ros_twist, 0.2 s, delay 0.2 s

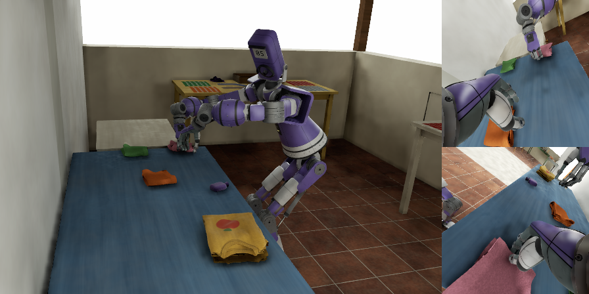R 552 -119 824, 0 -17 -99, 0 99 -17, 2, tips 17 41 122, 21 57 125, 3 59 125, -12 53 122. L 578 223 942, 0 0 -100, -53 85 0, 36, tips 14 -21 124, 21 -72 125, 4 -72 126, -13 -73 121. Base. Camera 945 1940 1560, -27 -91 -32, -96 27 5

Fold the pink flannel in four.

right_twist: {linear: {x: 0.001, y: 0.056, z: 0.053}, angular: {x: 0.16, y: -0.03, z: 0.00}}
right_gripper: {position: 0.000}
right_thumb: {thumb_x: 0.000, thumb_y: 0.000, thumb_z: 0.000}
right_index: {index_x: -0.002, index_y: -0.008, index_z: -0.001}
right_middle: {middle_x: 0.000, middle_y: 0.000, middle_z: 0.000}
right_ring: {ring_x: -0.001, ring_y: -0.007, ring_z: 0.002}
left_twist: {linear: {x: 0.000, y: 0.000, z: 0.000}, angular: {x: 0.00, y: 0.00, z: 0.00}}
left_gripper: {position: 0.036}
left_thumb: {thumb_x: 0.000, thumb_y: 0.000, thumb_z: 0.000}
left_index: {index_x: 0.000, index_y: 0.000, index_z: 0.000}
left_middle: {middle_x: 0.000, middle_y: 0.000, middle_z: 0.000}
left_ring: {ring_x: 0.000, ring_y: 0.000, ring_z: 0.000}
cmd_vel: {linear: {x: 0.000, y: 0.000}, angular: {z: 0.00}}
